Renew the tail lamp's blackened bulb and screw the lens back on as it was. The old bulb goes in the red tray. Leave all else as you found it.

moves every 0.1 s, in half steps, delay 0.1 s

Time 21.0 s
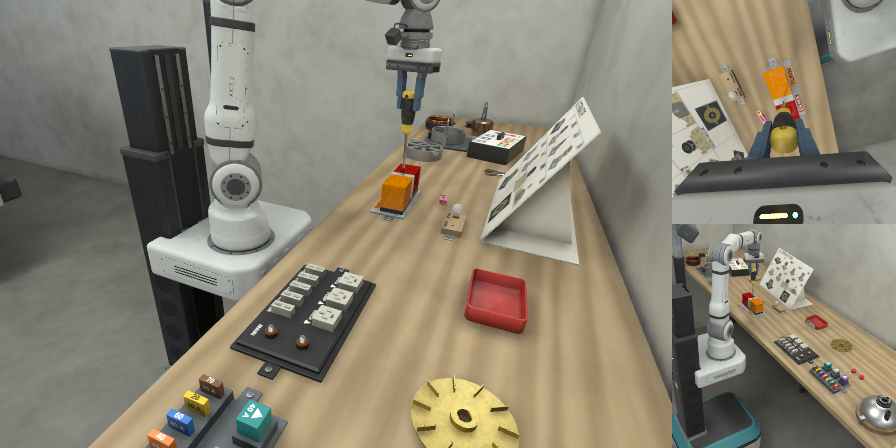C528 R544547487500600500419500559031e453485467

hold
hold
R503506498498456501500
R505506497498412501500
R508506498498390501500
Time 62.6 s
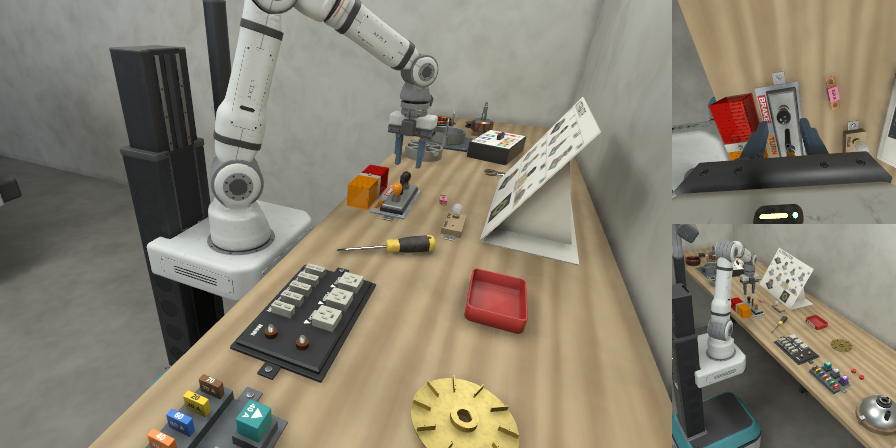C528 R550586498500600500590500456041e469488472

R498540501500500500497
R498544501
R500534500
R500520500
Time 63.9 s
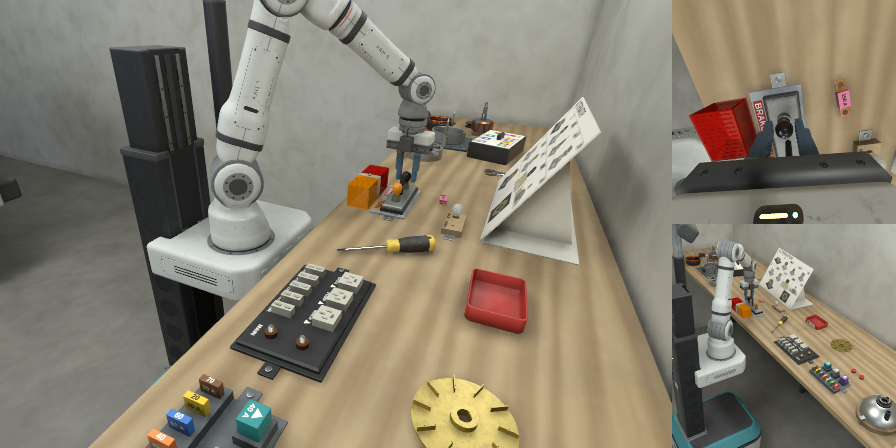C528 R550596499500600500590500456028e474490474

R500500500500500500496
R500500500500500500496
hold
R500500500500500500496
R500500500500500500496
R500500500500500500505
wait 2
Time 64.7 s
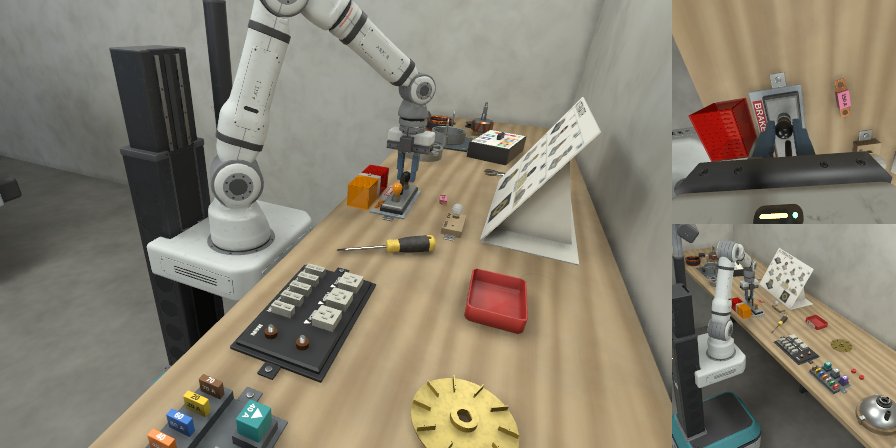C528 R550596498500600500590500456024e474490474

R500502500
R500504500500496500500
R500504500500476500500
R500504500500452500500
R500504500500428500500
R500502500500414500500
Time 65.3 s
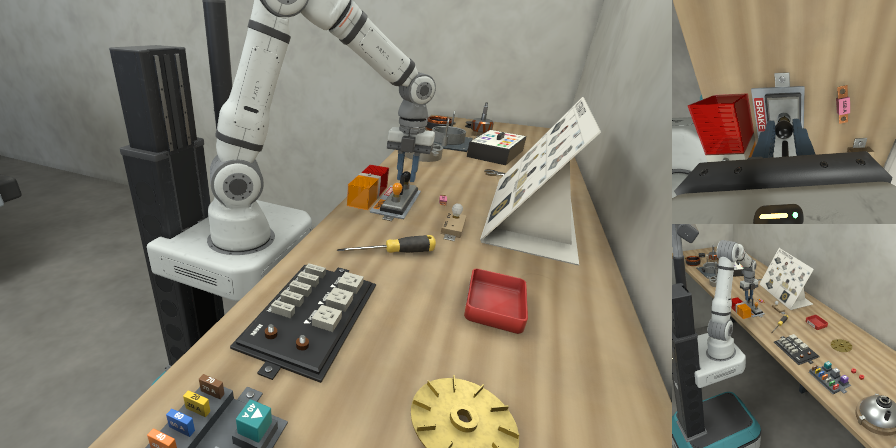C528 R550596498500600500596500472024e474490474

R500502500500408500500
R500502500499406498500
R500502500499406498500
R500502500498406501500
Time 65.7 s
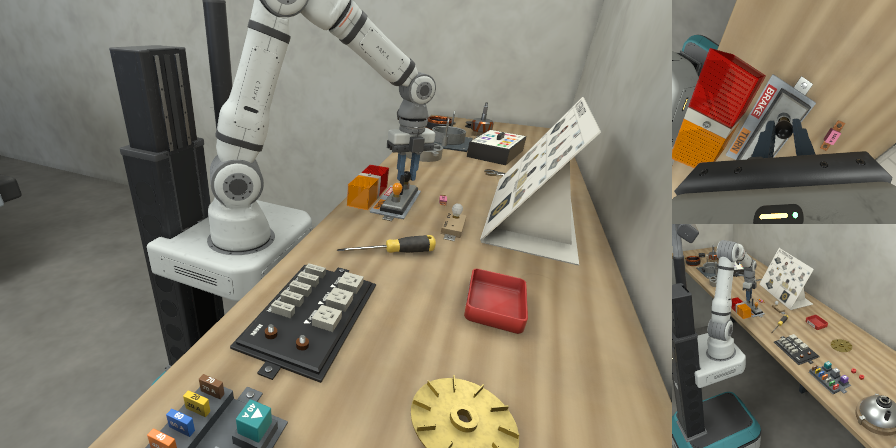C528 R550596498500600500593500536024e474490474

R498502501498406501500
R497502499500408500500
R497504499500420500500
R497504499498436501500
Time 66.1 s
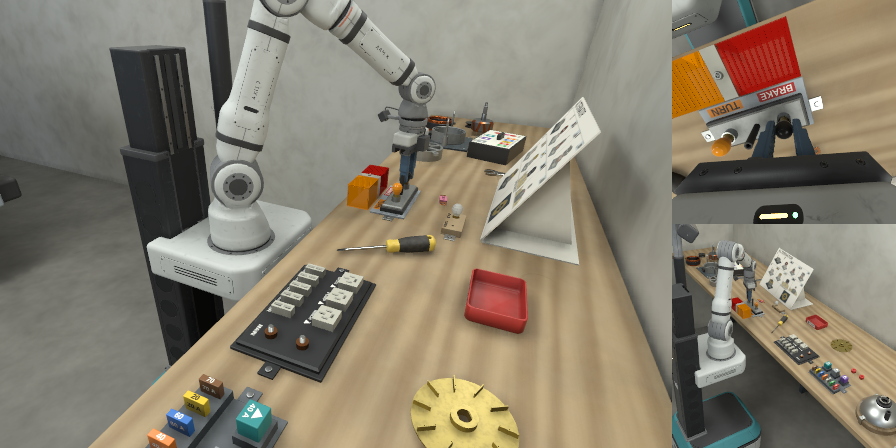C528 R550596499500600500550500586024e474489474

R499504498498462501500
hold
hold
hold
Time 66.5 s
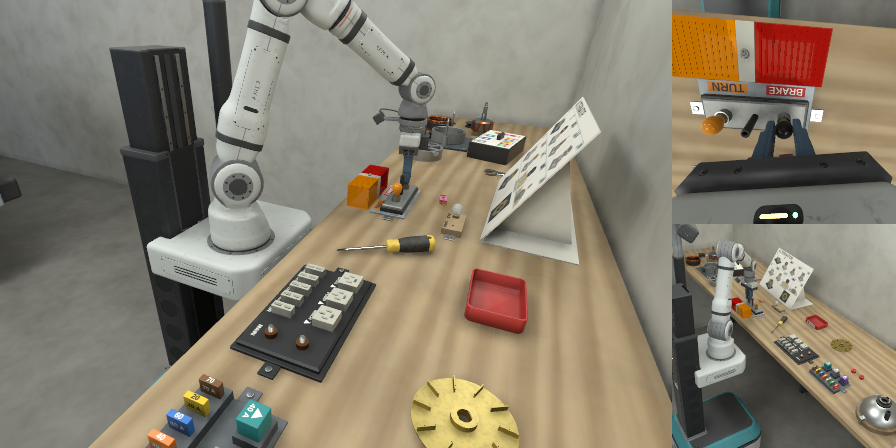C528 R550596498500600500523500597024e474490474

R499486498
R500462496
R503430482
R507412461
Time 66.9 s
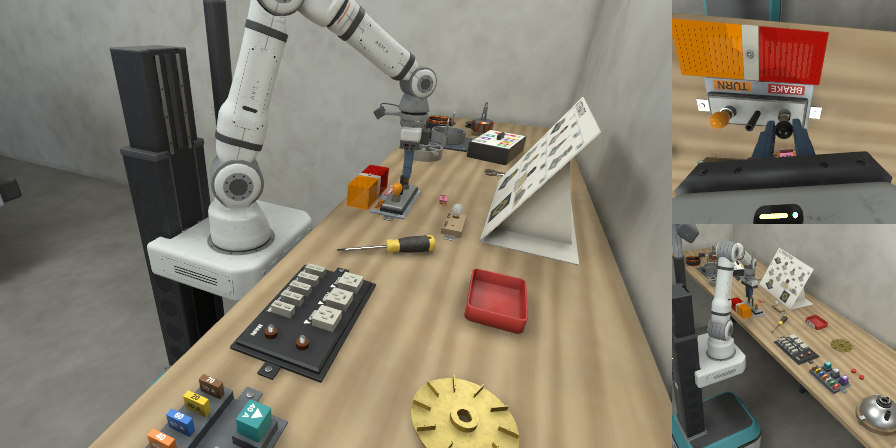C528 R550590498500600500523500597024e472489473

R515416426499504498500
R524432398498510497500
R527450380498516497500
R528466373497520495500
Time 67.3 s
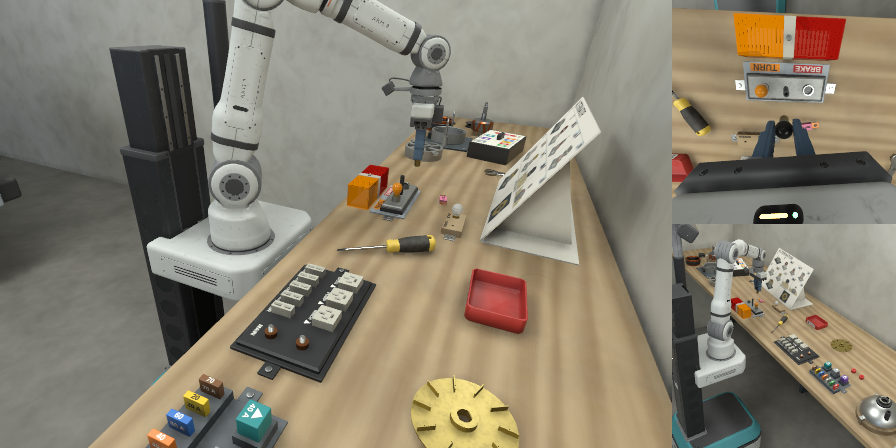C528 R553574481501600500527500596024e465487468

R529478370494522494500
R529488367494522494500
R530494369497520495500
R529500367497520495500
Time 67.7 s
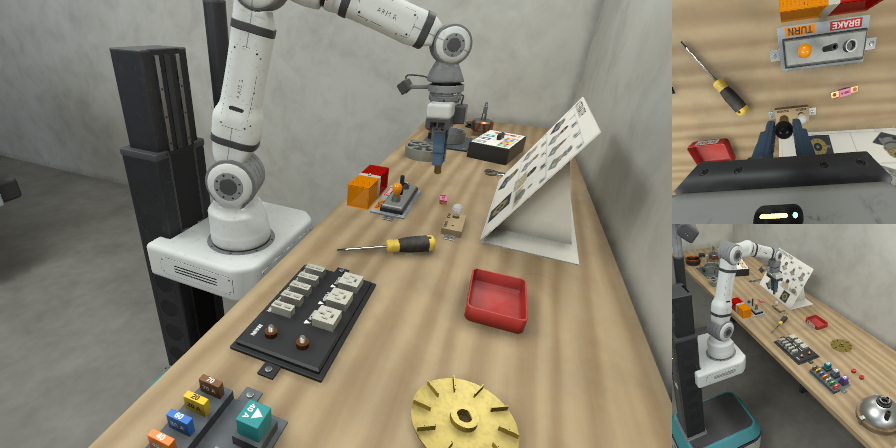C528 R559569453505600497542500591024e466487464

R529506367496522493500
R529510367496522493500
R530516369496520493500
R530520369498520492500
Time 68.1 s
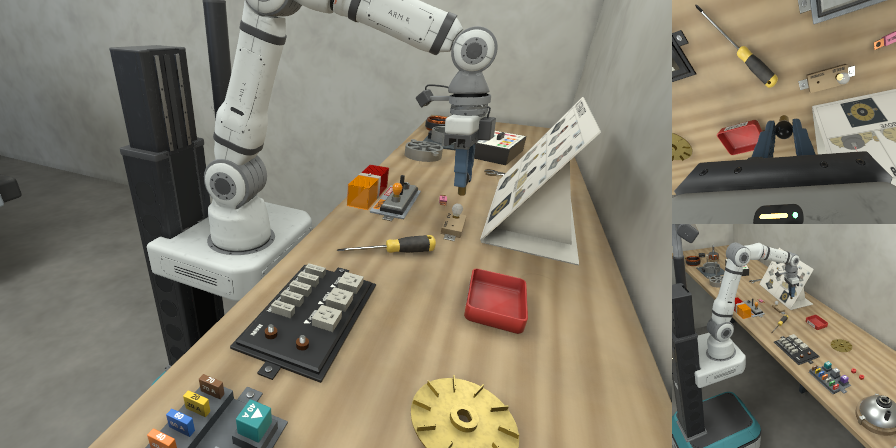C528 R565570425509599495555499583024e473489457

R530528369498524492500
R530534372498526492500
R527546380498528492500
R525554391498528489500
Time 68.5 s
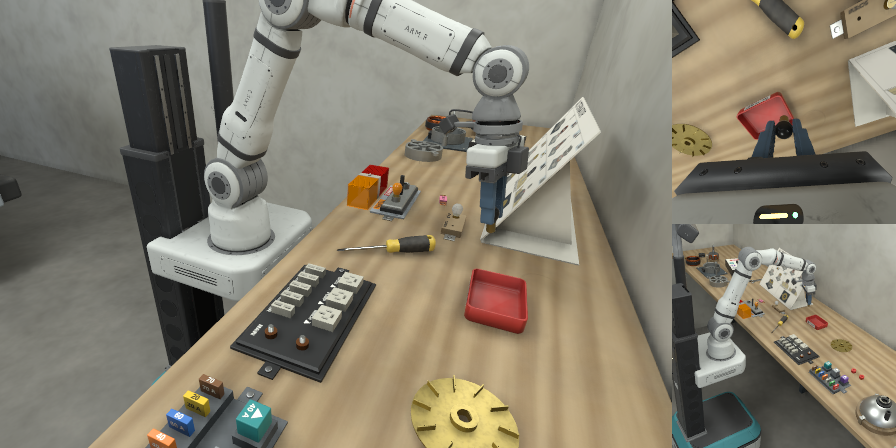C528 R571576398513599492569497572024e482494446

R519554424499522491500
R511546459499514494500
R505526485
hold
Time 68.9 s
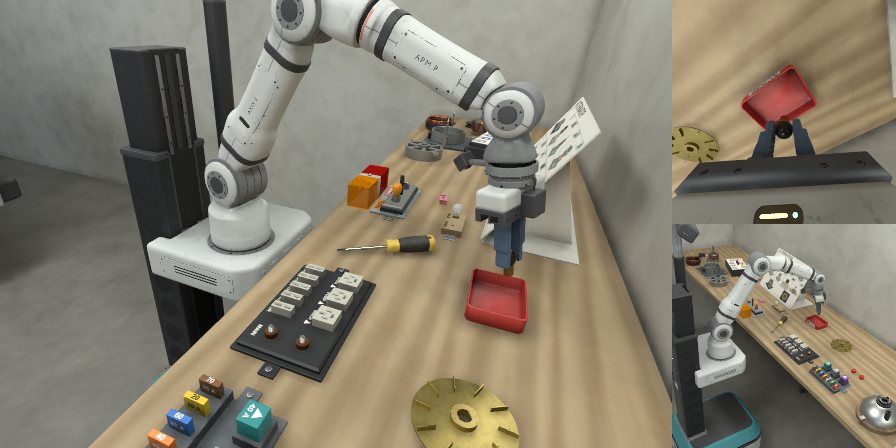C528 R574586384516598490578493562024e489499437

hold
hold
R495516503
R490532506
R491548505
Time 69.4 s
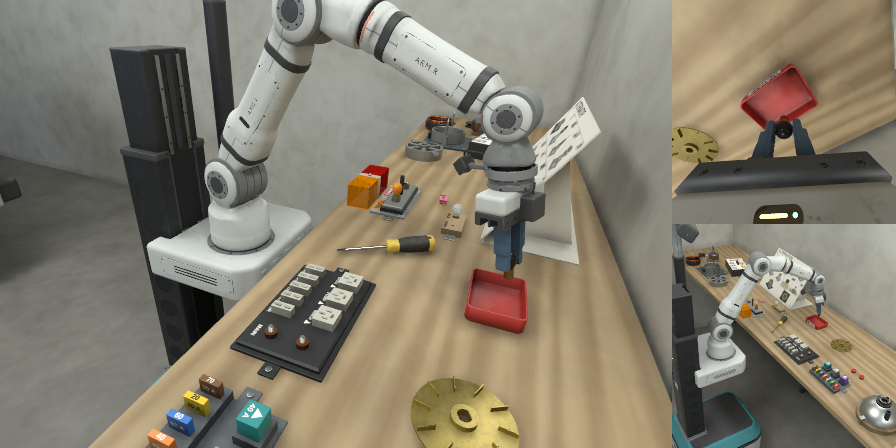C528 R573588384517598490578493562024e489500437

R493556504
R497550502
R498534501500500500513
hold
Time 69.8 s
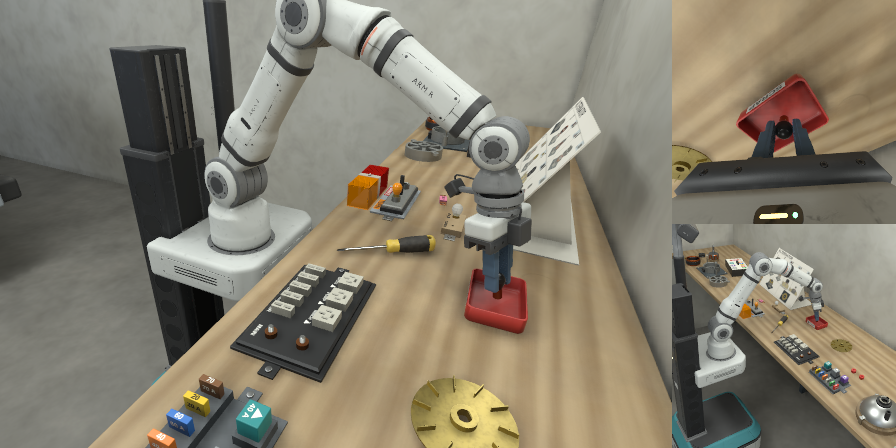C528 R572599385517598490578493562024e491501436

R500504500
hold
hold
hold
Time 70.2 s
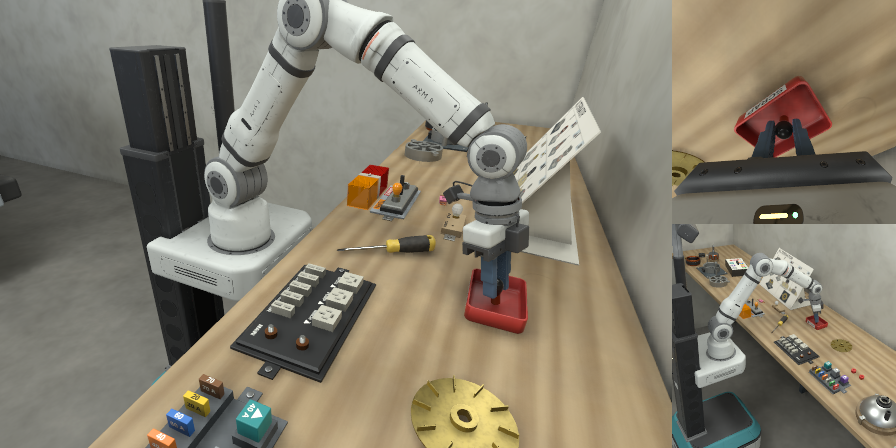C528 R572601385517598490578493562024e492501435

hold
hold
hold
hold
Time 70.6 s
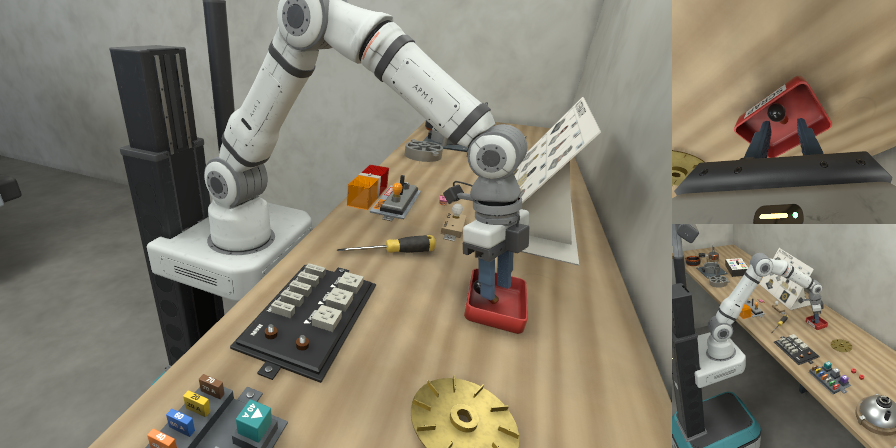C528 R572601385517598490578493562037e492501435

hold
hold
R499480505
R497458511500500500505
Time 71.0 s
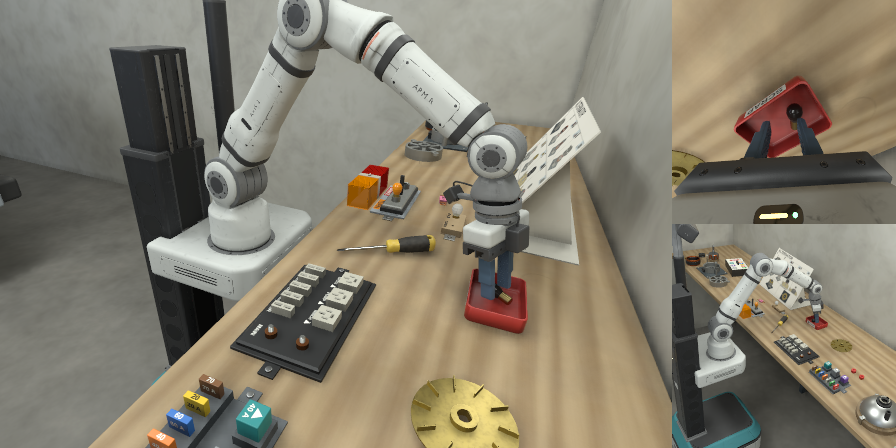C528 R572601385517598490578493562037e492501435

R495426531500498500500
R496408553499496503500
R497408583501490506500
R500426604502484508500
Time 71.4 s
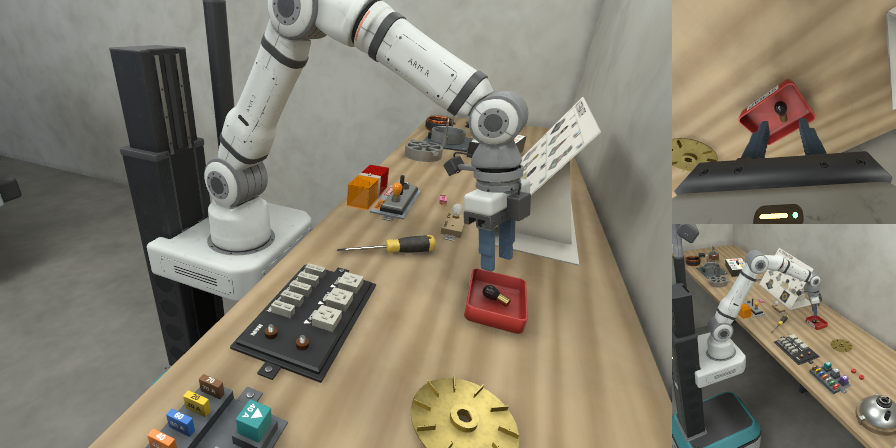C528 R571587391516598490577494563042e486497441

R502450619503480510500
R504468630503480510500
R506486633503480510500
R507502635503480510500
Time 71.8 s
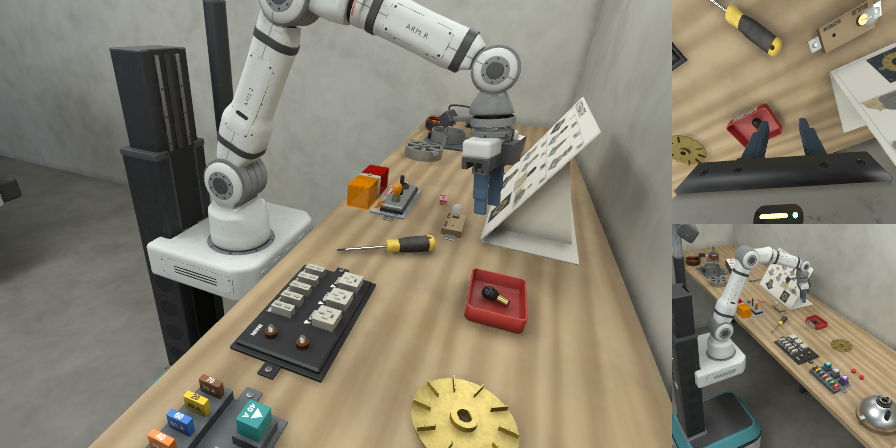C528 R572575416511599493569498573042e481493451

R506518633505480509500
R506528630505480509500
R506544622506478510500
R507558607506476510500
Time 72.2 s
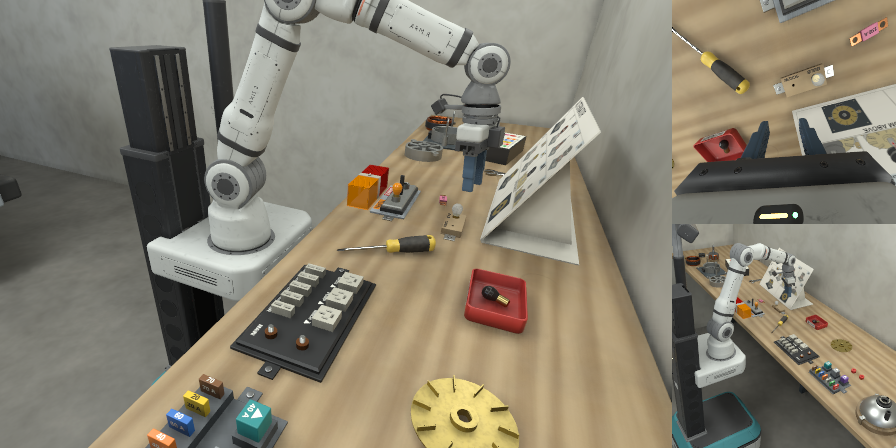C528 R573577444505600496557500582042e482492459

R504556571506482506500
R503544537505490504500
R500526512
R502510503500498500500
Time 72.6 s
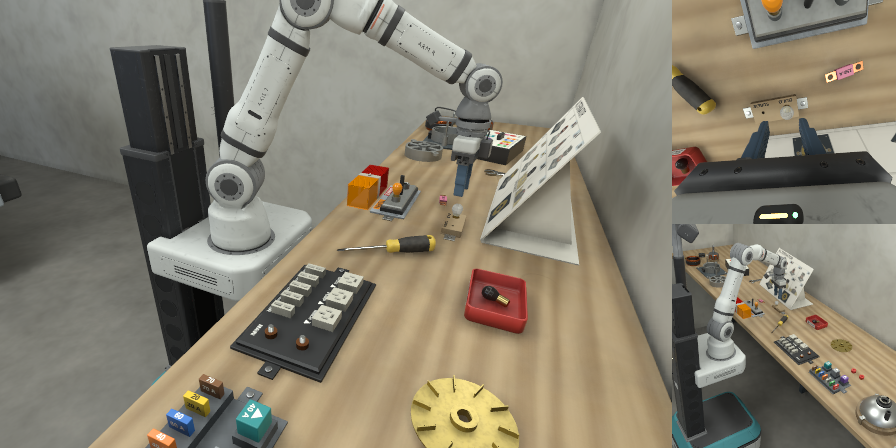C528 R574588460500600500546500589042e488495463

hold
hold
R500512500
R500524500500500500496
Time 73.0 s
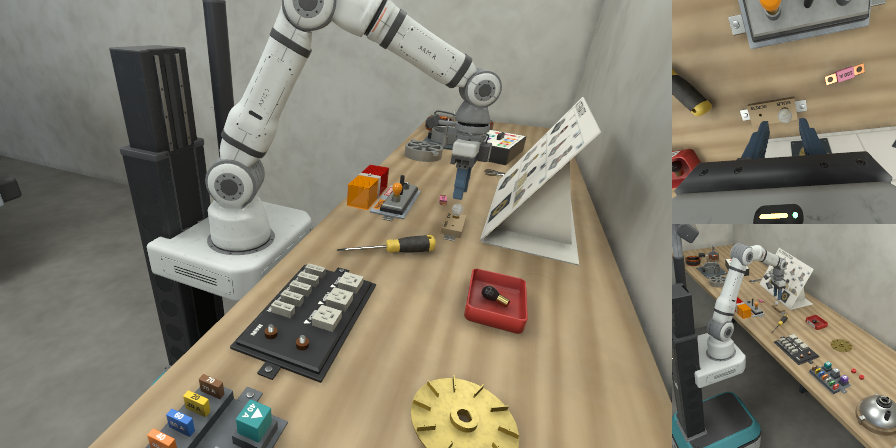C528 R575589461500600500545500589042e489495463

R500542500
R501552502
R501544502
R500528500
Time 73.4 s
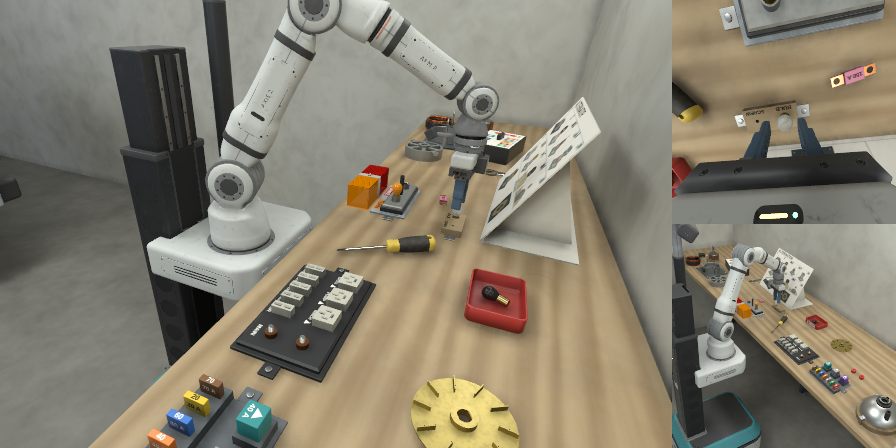C528 R575597461500600500545500589038e492496463

R497514499
hold
hold
R500498500500500500496
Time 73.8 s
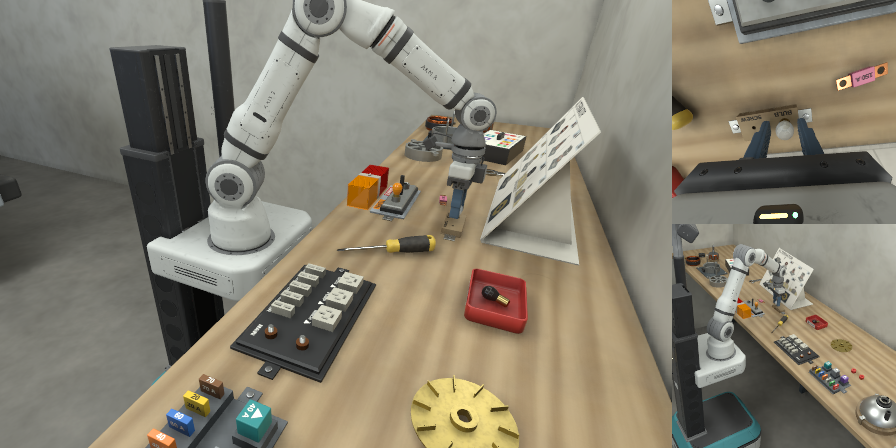C528 R575601461500600500545500589038e493497463

hold
R500500500500500500496
R500500500500500500496
hold
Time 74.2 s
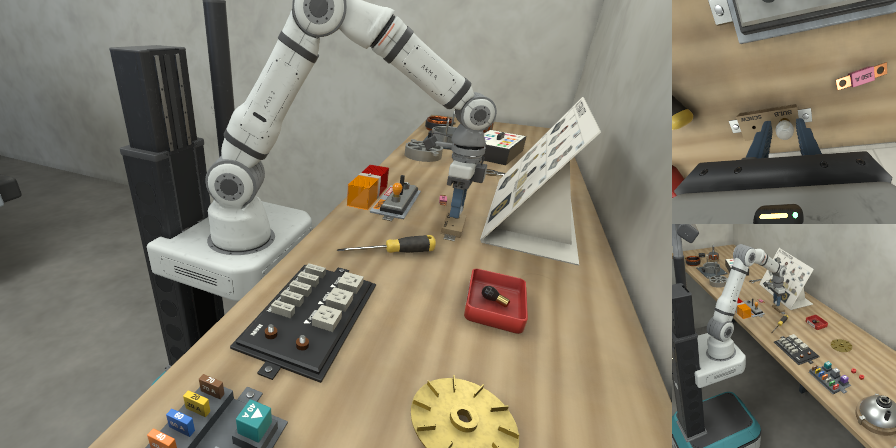C528 R575601461500600500545501589030e493497463

R500500500500500500496
hold
R500500500500500500496
hold
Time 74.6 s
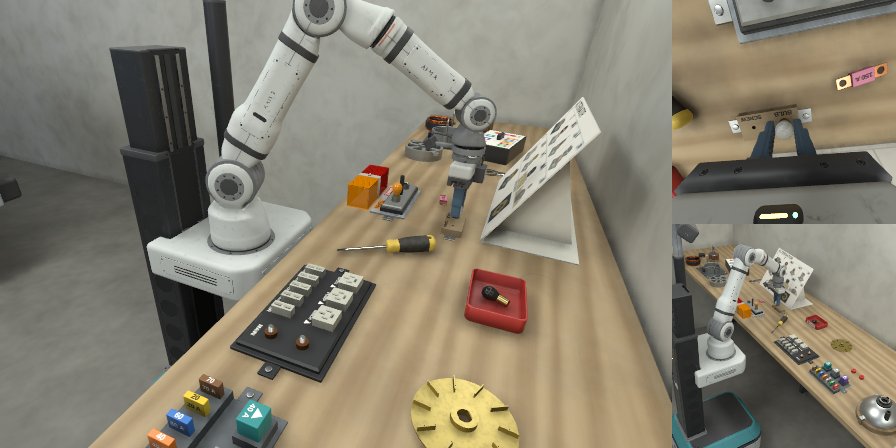C528 R575601461500600500545501589024e494497463

R500500500500500500496
hold
R500500500502500499496
hold
R500500500500500500505
hold
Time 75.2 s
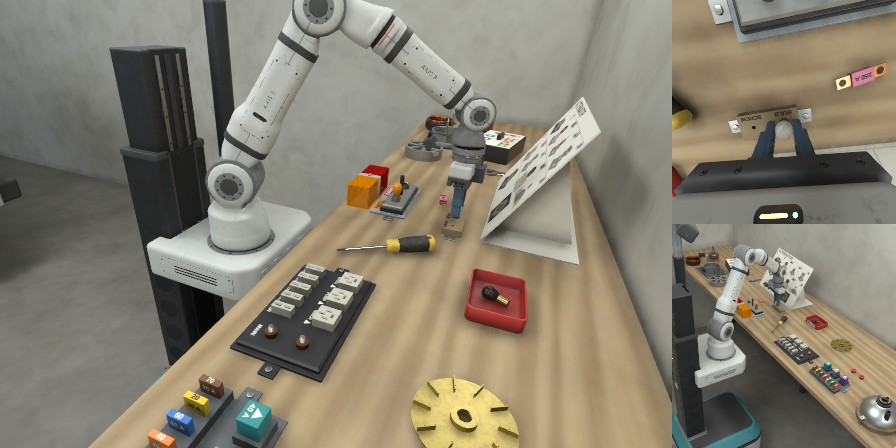C528 R575601461500600500545500589024e493497463

hold
R500482500
R499462503
R495432507
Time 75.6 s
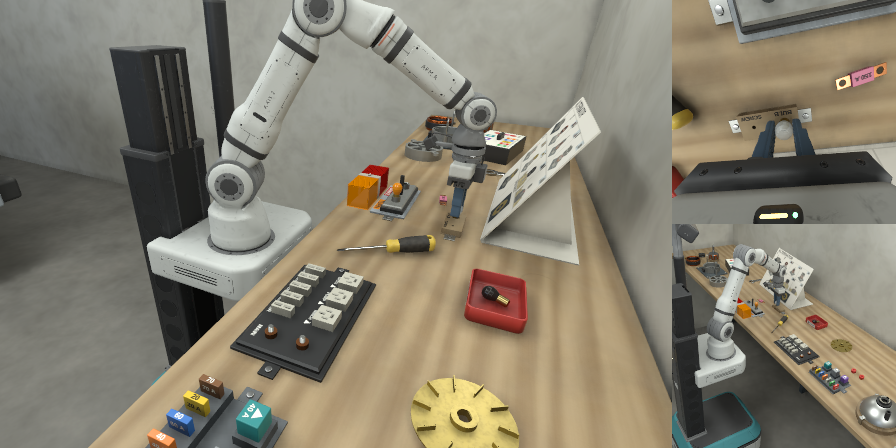C528 R575600461500600500545500589023e493497463

R488414516
R474406536500494500500
R458416559500486500500
R447440580500480500500
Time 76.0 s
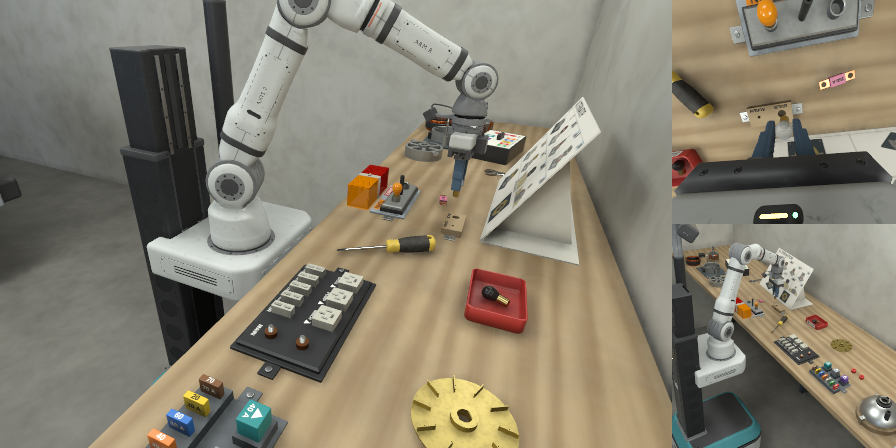C528 R572584465500600500544500590023e485493465

R439466591501478502500
R437494594501476502500
R436516593501474502500
R443542584501474502500
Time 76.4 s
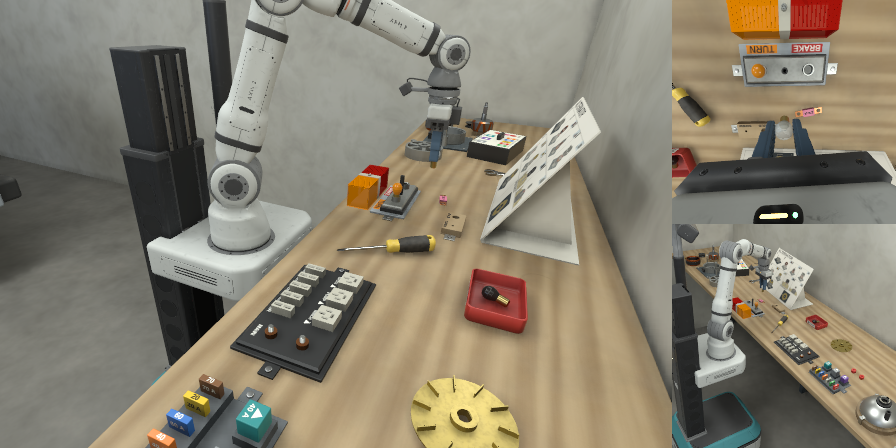C528 R560575483500600500529500596023e472489469

R452562569501476502500
R470562543500484500500
R486546520502494499500
R497524506
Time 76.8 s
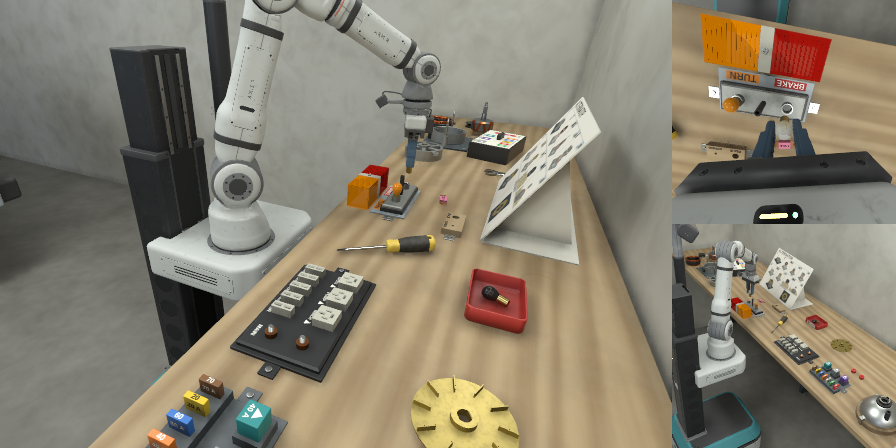C528 R550586498500600499513501599023e470488472

hold
hold
hold
R500510500
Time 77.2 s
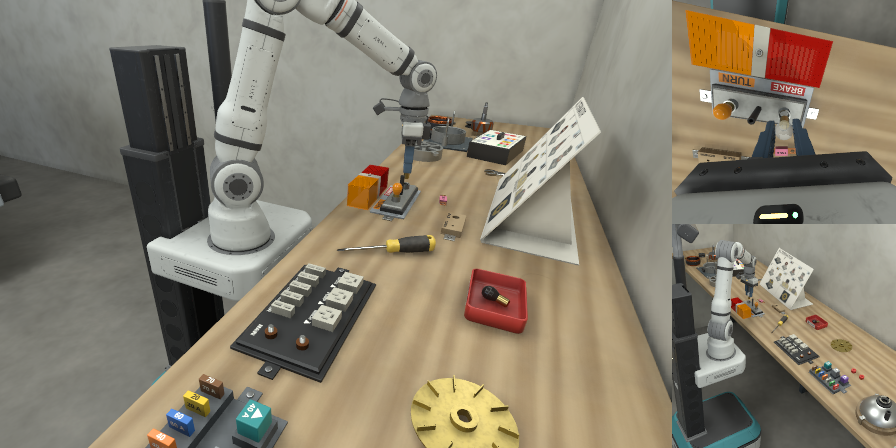C528 R550589498500600500512500599023e471489473

R500522500
R502528499
R502528499
R500524500
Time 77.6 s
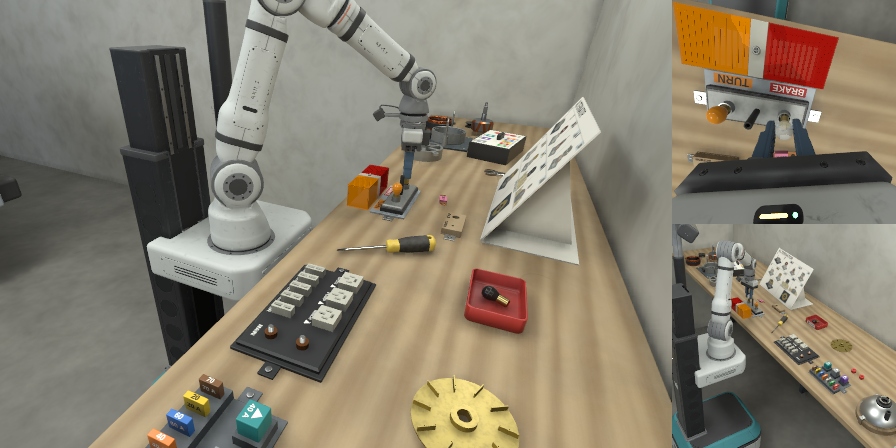C528 R550594498500600500513500599023e472489473

R500518500
hold
hold
R501508497500524500500
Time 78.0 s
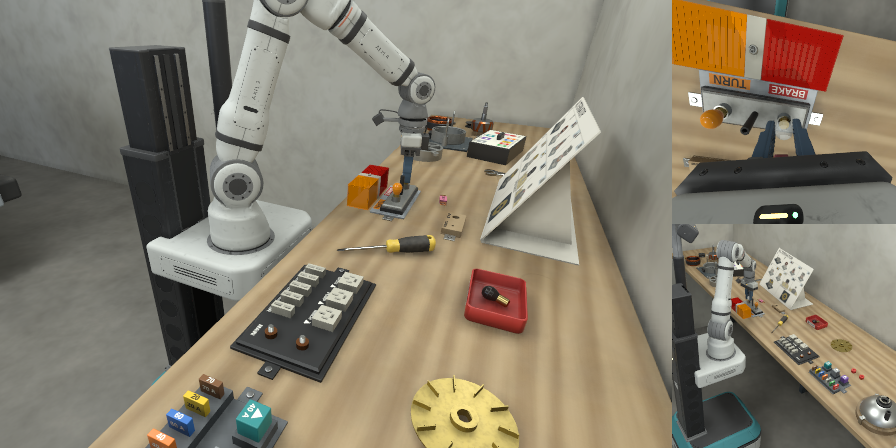C528 R550596499500600500513500599023e474490474

R501508497500550500500
R501508497500572500500
R501508497500586500500
R501508497500592500500
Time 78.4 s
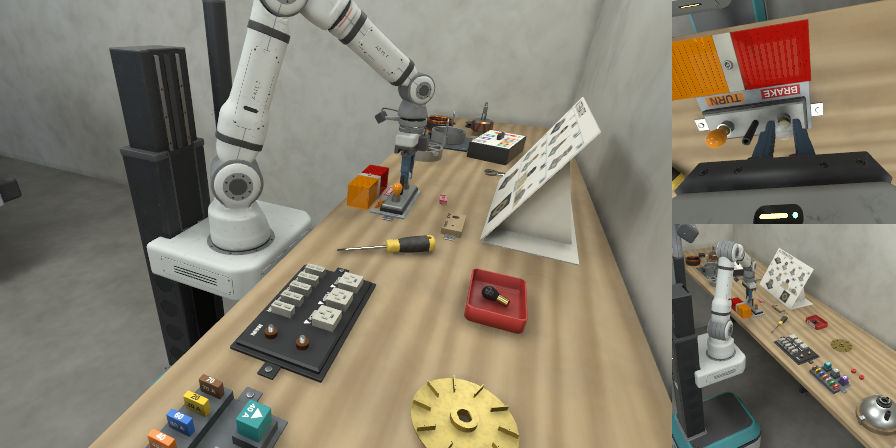C528 R550596499500600500550500587023e474490474

R501508497501592502500
R501508497501590502500
R501506497500588500500
R501506497500582500500
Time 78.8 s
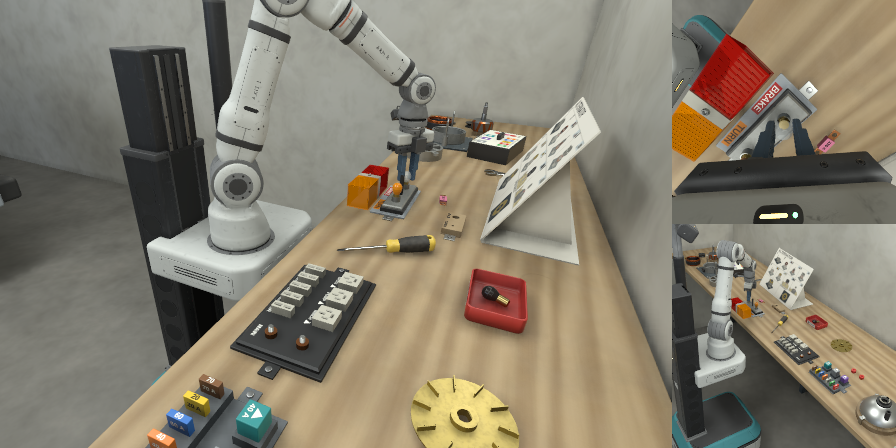C528 R550596499500600500593500538023e474490474

R501506497500574500500
R501506497500564500500
R501506497500554500500
R501506497500546500500
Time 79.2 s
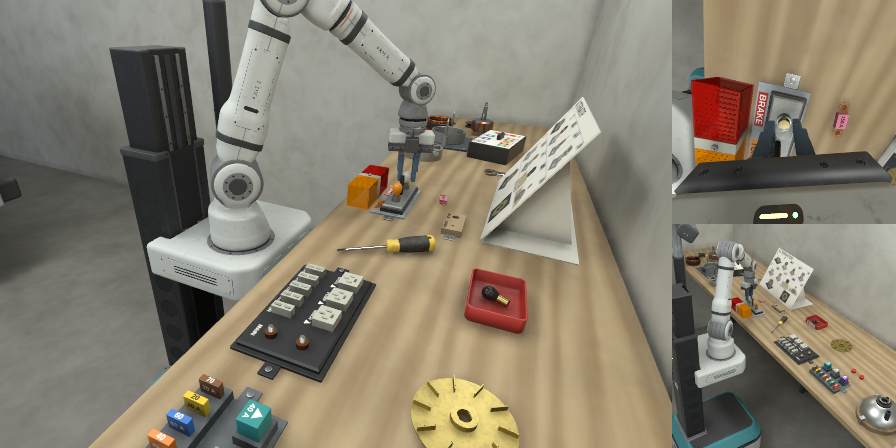C528 R550596499500600500599500488024e474490474

R500506500500536500500
R500506500500522500500
hold
hold
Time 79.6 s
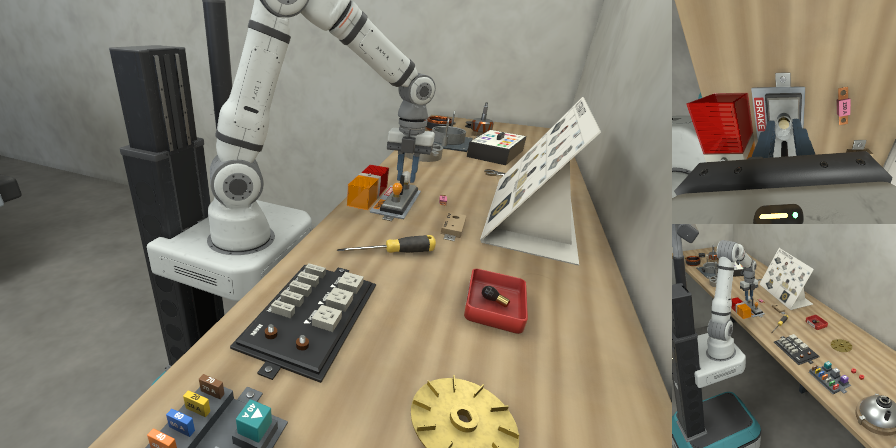C528 R550596498500600500595500468023e474490474

R500498500500500500500
R500492500500498500500
R500490500
hold
hold
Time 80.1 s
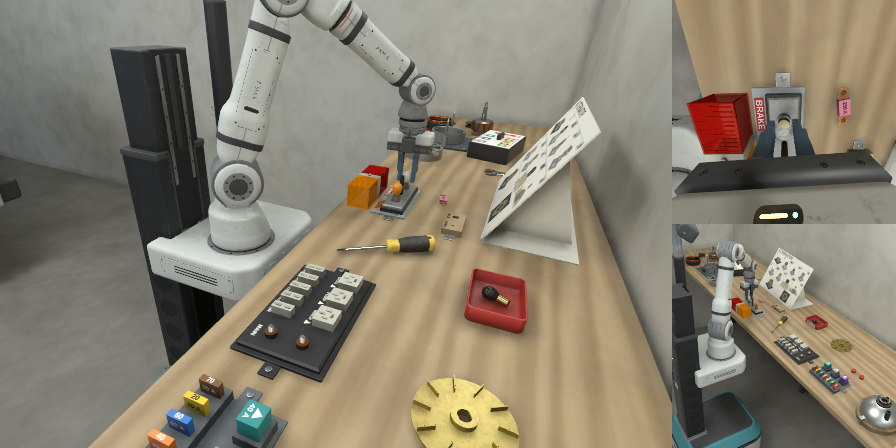C528 R550596498500600500595500469023e474490474

R500498500
hold
hold
hold
R500500500500500500500
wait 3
R500500500500500500515
hold
